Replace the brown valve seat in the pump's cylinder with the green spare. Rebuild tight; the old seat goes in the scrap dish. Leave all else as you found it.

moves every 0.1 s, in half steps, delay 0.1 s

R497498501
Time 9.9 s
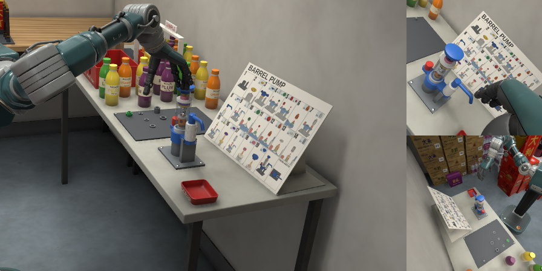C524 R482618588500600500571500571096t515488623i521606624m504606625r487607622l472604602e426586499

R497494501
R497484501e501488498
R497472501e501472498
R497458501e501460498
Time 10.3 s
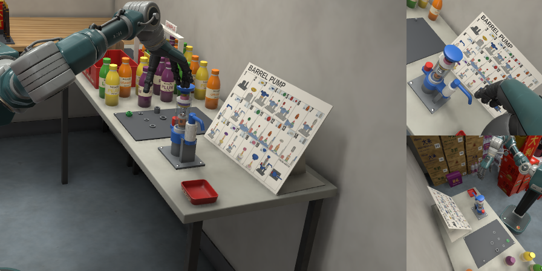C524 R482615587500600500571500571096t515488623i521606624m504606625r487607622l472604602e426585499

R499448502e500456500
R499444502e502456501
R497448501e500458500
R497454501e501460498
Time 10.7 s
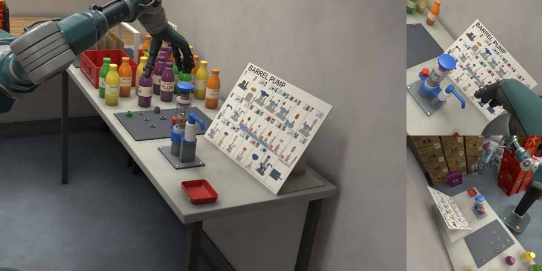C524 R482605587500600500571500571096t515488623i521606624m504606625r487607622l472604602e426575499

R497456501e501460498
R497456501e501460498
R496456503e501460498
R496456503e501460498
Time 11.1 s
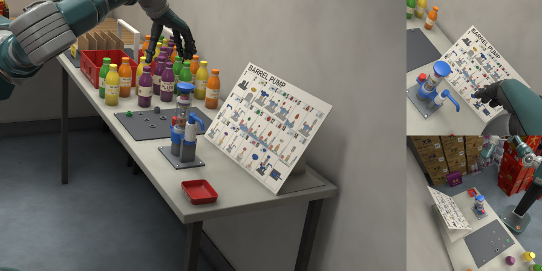C524 R482595587500600500571500571096t515488623i521606624m504606625r487607622l472604602e426565499

R499458502e501460498
R499462502e499460497
R497472501e497466496
R497486501e499482497
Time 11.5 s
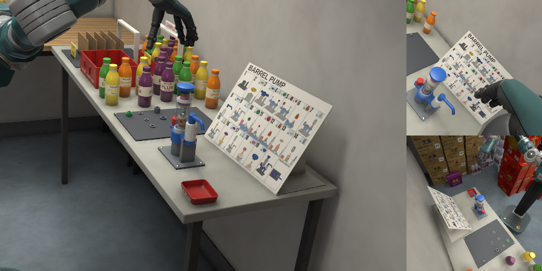C524 R482587588500600500571500571096t515488623i521606624m504606625r487607622l472604602e426556499

hold
R497498501
hold
hold
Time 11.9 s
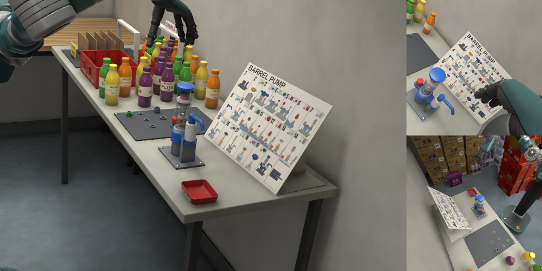C524 R482586587500600500571500571096t515488623i521606624m504606625r487607622l472604602e426554499

hold
B507500500
B519501500
R502500505 B531502500
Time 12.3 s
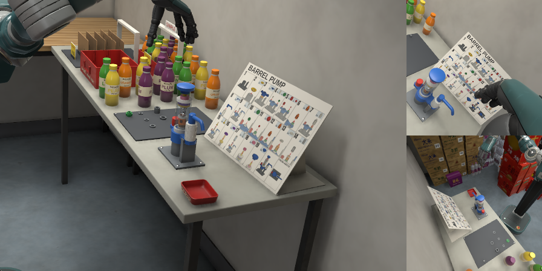C524 R482585588500600500571500571096t515488623i521606624m504606625r487607622l472604602e426553500

B536503501
B531502501
B517501500
hold
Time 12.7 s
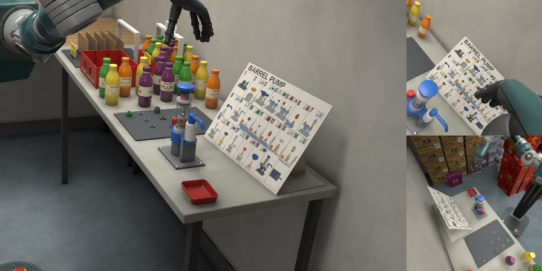C524 R493586600499600500570501571096t515488623i521606624m504606625r487607622l472604602e436553510

hold
hold
hold
hold
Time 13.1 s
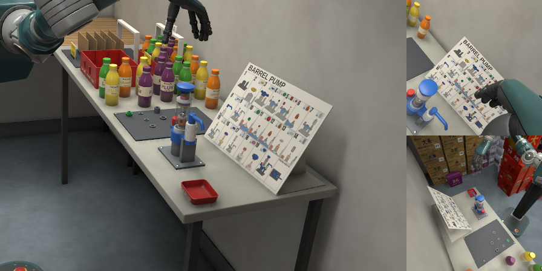C524 R491585598500600500571500571096t515488623i521606624m504606625r487607622l472604602e435554510

hold
hold
hold
hold
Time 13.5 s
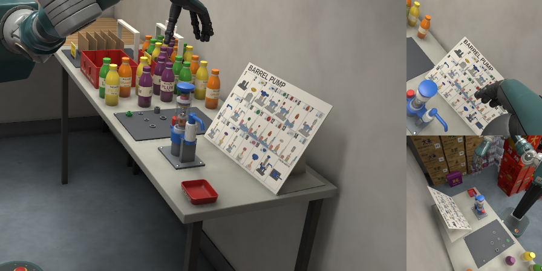C524 R492586599500600500571500571096t515488623i521606624m504606625r487607622l472604602e436553510

R497500501
R498502499502502501500
R499504497
R503506495504504502500e505520491
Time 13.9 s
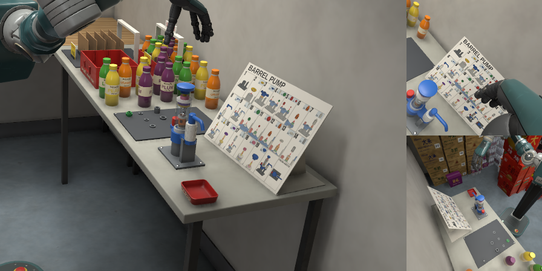C524 R492586598499600501571500570096t515488623i521606624m504606625r487607622l472604602e436554510

R505510491504506505500e508530488
R505516489506508505500e506534488
R505520491508508506500e506538488
R504522493509508509500e508540488
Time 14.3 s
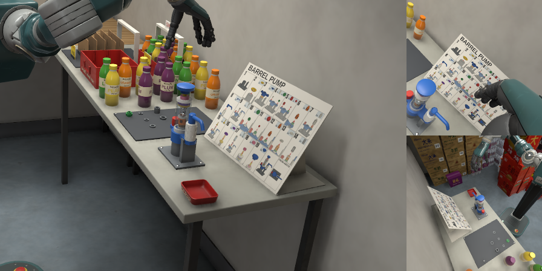C524 R493589597496600505574499567096t515488623i521606624m504606625r487607622l472604602e437559508

R505526496509508509500e512544490
R505528498509508509500e515550492
R504532505510508512500e519554494
R503534511510506512500e523554498
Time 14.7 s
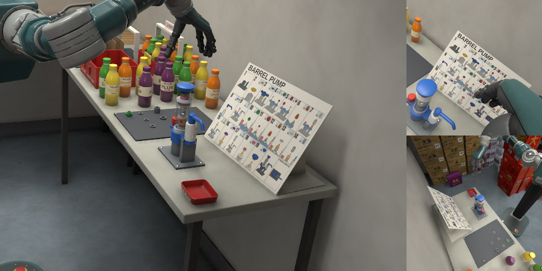C524 R494595596490599513578500562096t515488623i521606624m504606625r487607622l472604602e439568506

R504534518508506511500e528554503
R501534525508504511500e529550508
R499534533505502512500e535544515
R496530538504502509500e536542518
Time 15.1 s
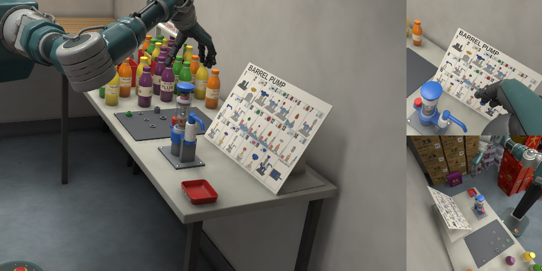C524 R495602600481596519580503560096t515488623i521606624m504606625r487607622l472604602e445579507

R495526545503502508500e540540523
R493522548501500507500e541530525
R492518552500498504500e543520531
R492514552496498503500e539514533
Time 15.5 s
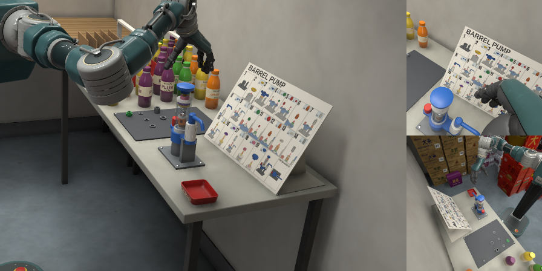C524 R494607609476595521580507559096t515488623i521606624m504606625r487607622l472604602e454587512

R491510549496498500500
R492506547495500497500
R491500545493500496500e534492535
R491496540492500494500e533488537
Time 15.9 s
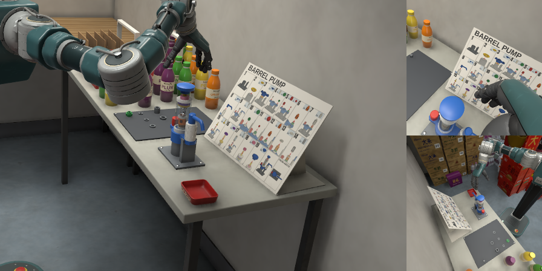C524 R493610620476596517580509560096t515488623i521606624m504606625r487607622l472604602e463589520

R493494535491502491500
R496492529489504490500
R499490524490504488500
R502488519490504488500
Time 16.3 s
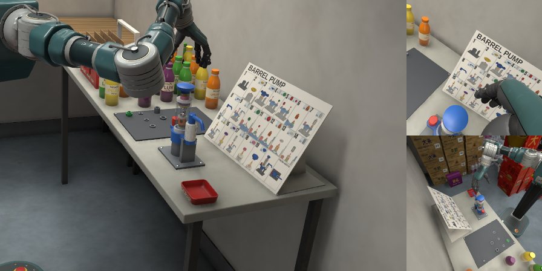C524 R493609627482598511581509558096t515488623i521606624m504606625r487607622l472604602e470588529

R502486514491506487500
R502484510491506487500
R502486505492506489500
R505486503492506489500e501476507
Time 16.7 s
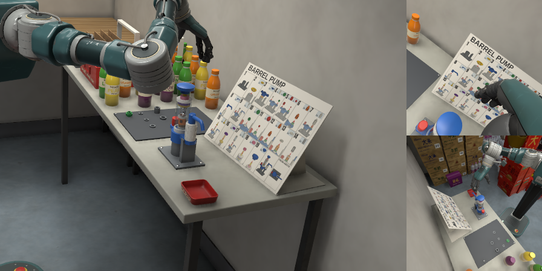C524 R494606630492600505584504554096t515488623i521606624m504606625r487607622l472604602e475587535

R504488500494506490500e469384477
R503486499496506491500e467388476
R505486494496508491500e469406477
R509490487e472434479
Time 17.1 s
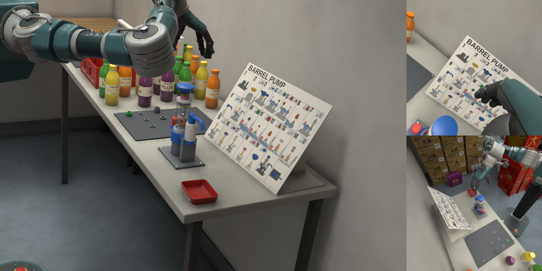C524 R495604631497600501585502553096t515488623i521606624m504606625r487607622l472604602e474578537

R509492487
hold
R497500501498500499500
hold
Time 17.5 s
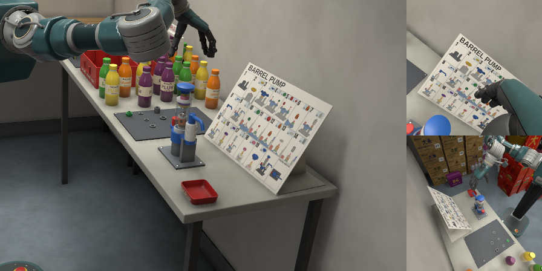C524 R497603629499600500587500549096t515488623i521606624m504606625r487607622l472604602e471569534

R496498500
hold
hold
R496498500
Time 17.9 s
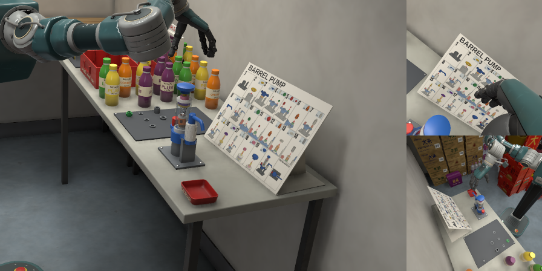C524 R497603629500600500587500549096t515488623i521606624m504606625r487607622l472604602e471569535

R494498499
hold
hold
hold
R497512505500532500500
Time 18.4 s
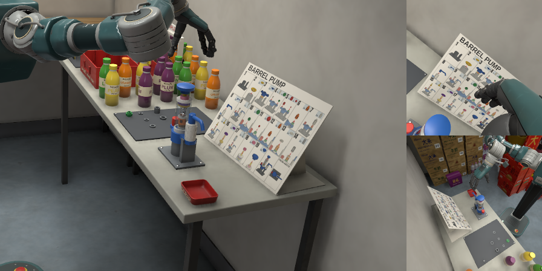C524 R496603629500600500587500549096t515488623i521606624m504606625r487607622l472604602e471569534

R498524513500564500500
R496528516500586500500e517440572
R497528514500596500500e517436590
R499526511499600497500e516446600
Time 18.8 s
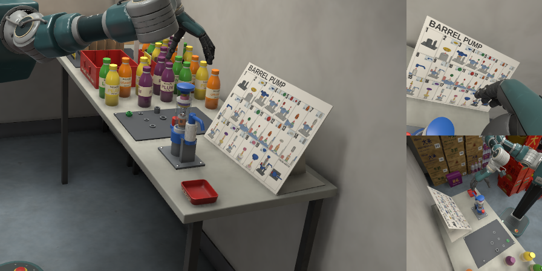C524 R496608631499600500600501503096t515488623i521606624m504606625r487607622l472604602e474562544

R498526508498602499500e514460601
R498526508500602500500e511476598
R497528510500598500500e510490590
R497530510500586500500
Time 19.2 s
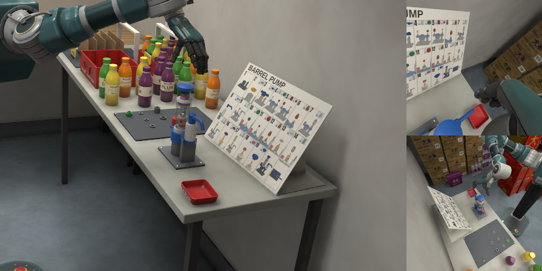C524 R497614633500600500576500434096t515488623i521606624m504606625r487607622l472604602e476552566

R498530508501568498500
R497518505501540498500
R497506501500514500500
hold
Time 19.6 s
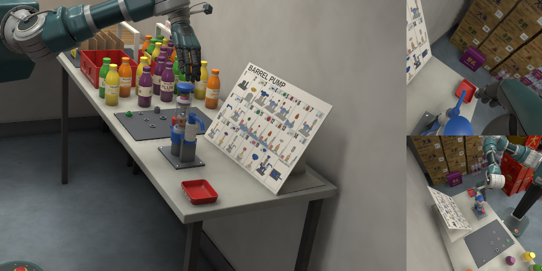C524 R497619635500600500543500410096t515488623i521606624m504606625r487607622l472604602e478554578

hold
R496518498t500502501i500498501m500497500r500497500l500498501
R496542498t500508501i500492501m500492500r500492500l500494503
R496560498t500511501i500489501m500488500r500488500l500492504
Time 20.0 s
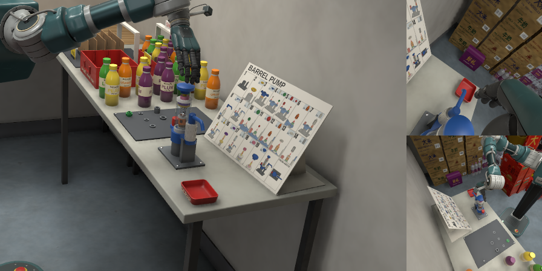C524 R497622634500600500543500410096t515489623i521604625m504605625r488605622l472603603e479554578

R496566498t500512500i500487500m500488500r500488500e510524512
R496566500t500503500i500499500m500499500r500494500l501495502e509522513
R497556501t500514501i500494501m500496500r500494500l501494503
R497542501t500504500i500498500r500498500
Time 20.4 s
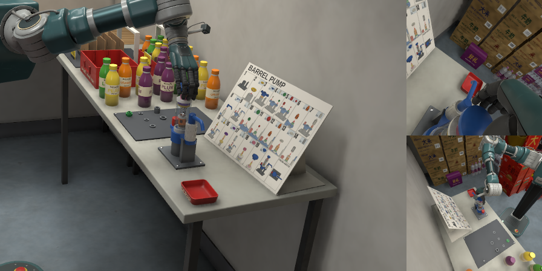C524 R497636634500600500543500410079t515501624i521594626m504595625r488592622l472595607e481559580

R496530498m500495500r500497500
R496516498i500499499m500497500
Rt500514499i500495500m500496499
R497498501t499500500i500499500m500499500
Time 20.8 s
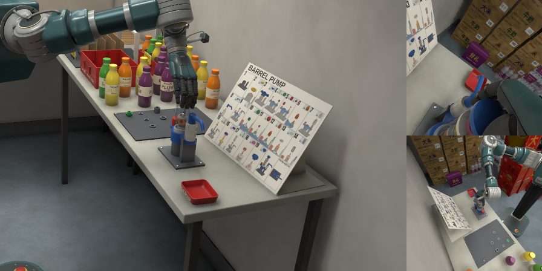C524 R497642634500600500543500410069t515506624i521589625m504589625r488589622l473591609e482562581

Rt500497500
hold
hold
Rt500507500i500495500m500494500r500495500l500493501
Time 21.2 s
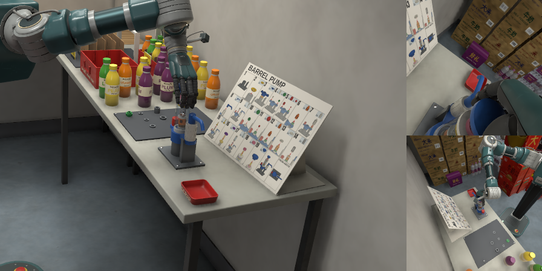C524 R497641634500600501543501410067t515506624i521588625m504589625r488589622l473591609e482562581

Rt500512500i500489500m500489500r500489500l500488501
Rt500512500i500488500m500488500r500488500l500488500
Rt500510500i500488500m500488500r500488500l500491499
Rt500498500i500488500m500488500r500488500l500490500
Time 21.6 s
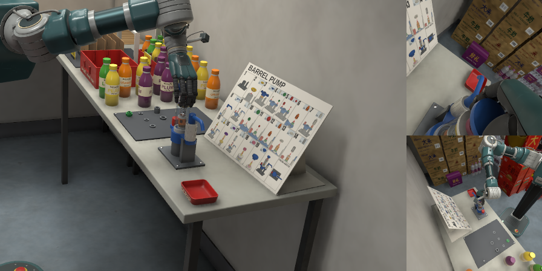C524 R497641634500600501543501410047t515516625i521577626m504577625r488577622l473578609e482562581

Rt500499500i500494500m500494500r500494500l500496500
Rt501513498i500495499m500499499
R496502503t502531493i500491497m500499498r500501500
Rt503539488i499486495m500495497
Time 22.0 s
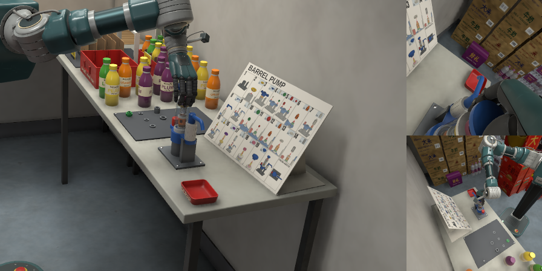C524 R497641634500600501543501410043t515516625i521573626m504573626r488570622l473572609e482562581

Rt502534489i499483495m500491497
R497500496500486500500t502533489i499477494m501486496r500497500l500497500
R496500498500462500500t502532490
R498502499500438500500m501486497
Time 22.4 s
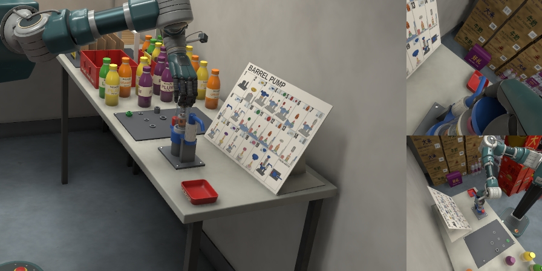C524 R497642634500600500549500413040t518520624i521575625m504575625r488569622l473571609e482562581

R497502501501418498500t498533489m501488497
R497502501501406498500
R497502501500402500500t495534489
R496502500500402500500
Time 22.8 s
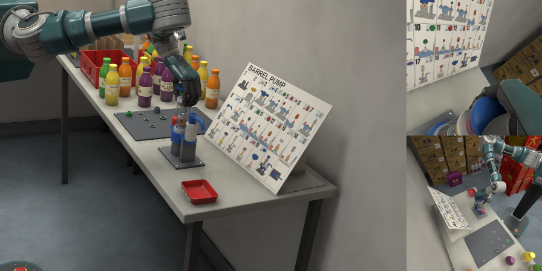C524 R497642634500600500590500456040t518520624i521574625m504574625r488567622l473569609e482563571

R496502500500402500500
R495502497500402500500
R496502495500402500500
R496504495500402500500
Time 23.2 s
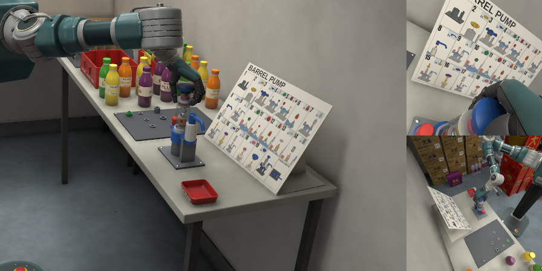C524 R496642635500600500596500526040t514520624i521574625m504575625r488567622l473569609e479569550

R496504495500402500500
R496504495499402502500
R496504495501402503500t502533490
R497504496501404503500
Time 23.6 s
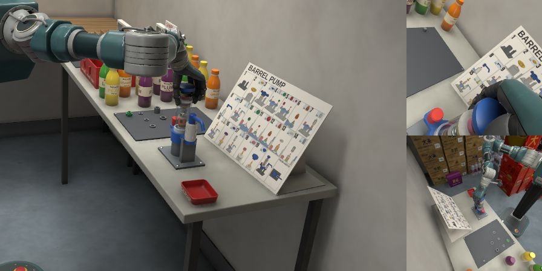C524 R496641634500600499555501583040t514520624i521574625m504575625r488567622l473569609e473580533

R497502496501404503500
R497502496500402500500
R498504495500402500500
R497504496499402502500
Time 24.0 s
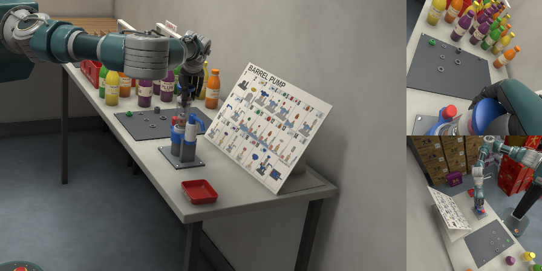C524 R496641634501600500488500599040t514520624i521574625m504575625r488567622l473569609e473581533

R499502497499402502500t503533489m500486496
R499502497499402502500
R498502499499402502500
R498502499497402501500
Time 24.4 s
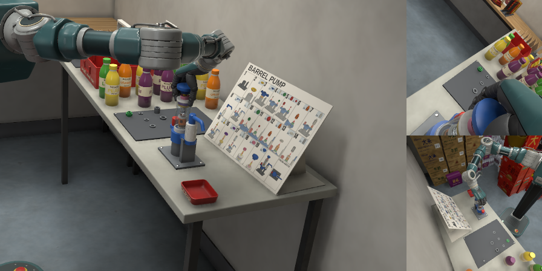C524 R496641633501600501426500567040t514520624i521574625m504575625r488567622l473569609e479579546

R498502499498402499500
R496502498498402499500
R498500499497402501500
R497500501497402501500t504534489i499479495
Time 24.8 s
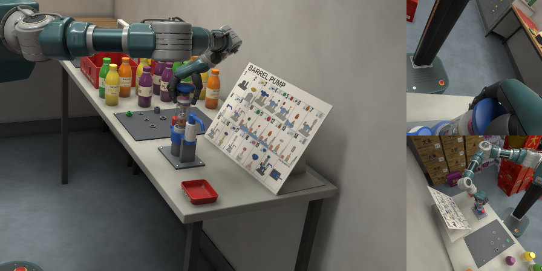C524 R496641633500600501400500502040t514520624i521574625m504575625r488567622l473569609e484579563

R497502501498406499500
R497502501498420499500
R496500500498440499500
R496500500498468499500
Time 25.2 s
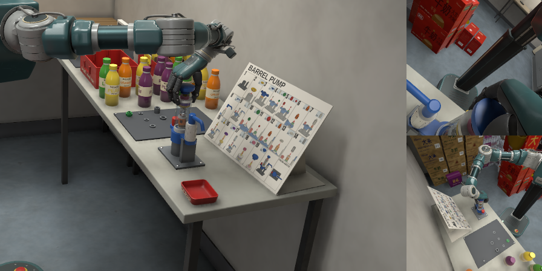C524 R497641633500600501418500443040t515520624i521574625m504575625r488567622l473569609e486579576

R496502500498488499500
hold
hold
R497498501500500500500
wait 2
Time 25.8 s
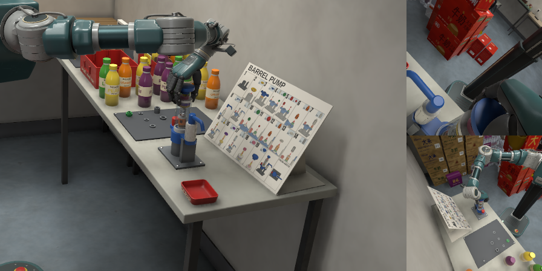C524 R497641634500600500424500435040t515520624i521574625m504575625r488567622l473569609e486579579

hold
R496500498t501526493i500484497m501490498
R495502497500502500500t500509498i500494499m500497499
Rt500499500i500501500m500501500r500501500l500501500
R496502498500504500500t500499500i500502500r500502500l500502500
R496500498500524500500t500499500i500502500m500502500r500503500l500503500
R496500498500550500500t501499500i500503500m500503500r500503500l500503500
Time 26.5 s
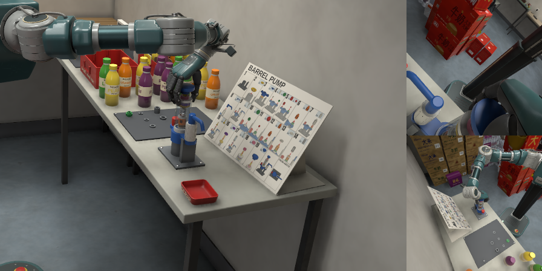C524 R497641633500600500423500436044t515516624i521575625m504576625r488568622l473570609e486580578

R496500498500580500500t501495500i500505500m500506500r500507500l500507500e499504459
R494500499500600500500t501490500i500509500m500509500r500514500l500515500
R494498499500610500500t500492500i500506500m500506500r500513500
R494498499500612500500t500497500m500502500e484508409
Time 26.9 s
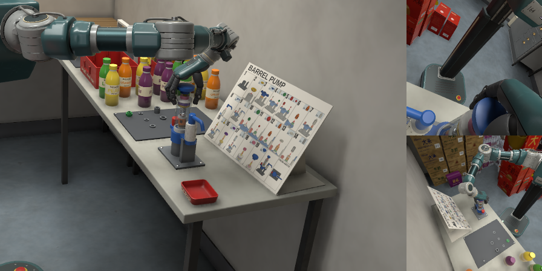C524 R496642633500600500401500484055t516512624i521581626m503582625r488576622l473579610e486581569

R496496500501612498500
R495496502501612498500
R495498502503612499500
R496498503503610499500t499501500e462508416
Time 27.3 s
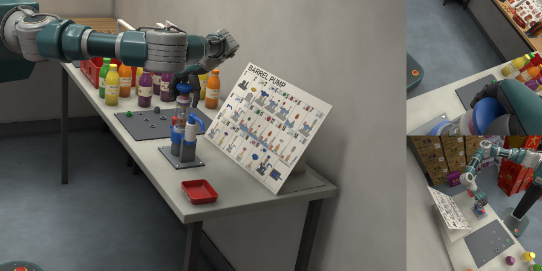C524 R496642633500600499422501562061t516508624i521584625m503584625r488585622l473587609e481583549

R496498503503600499500
R495498504501592498500
R496498503500586500500
R496498503500582500500
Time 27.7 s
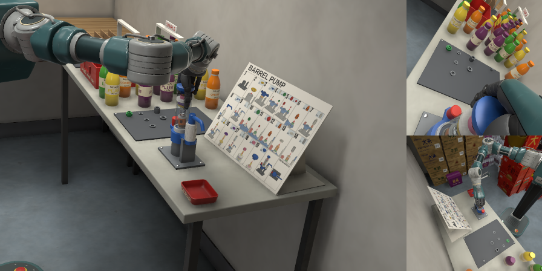C524 R496642633500600499485501599060t515509624i521584625m503584625r488585622l473587609e474585534

R496498503500580500500
R496498503500580500500
R499498502501582498500
R499498502501584498500
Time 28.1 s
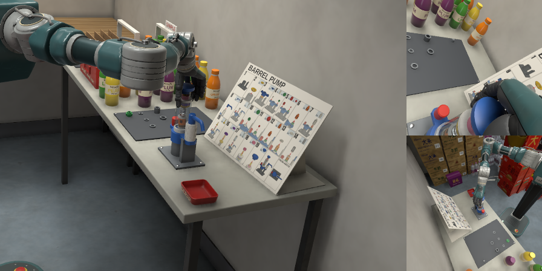C524 R495641634500600499536501593060t515509624i521584625m503584625r488585622l473587609e472586531

R501498503501592498500
R500498504500598500500e535472567
R498498504500604500500
R499496502498610499500
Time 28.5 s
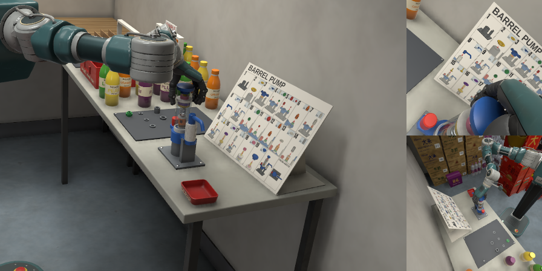C524 R496642634499600500589500545060t515509624i521584625m503584625r488585622l473587609e477583540

R500498500498612499500e534470609
R500498500498612499500
R498498499498612499500
R496498498497612501500e509478592
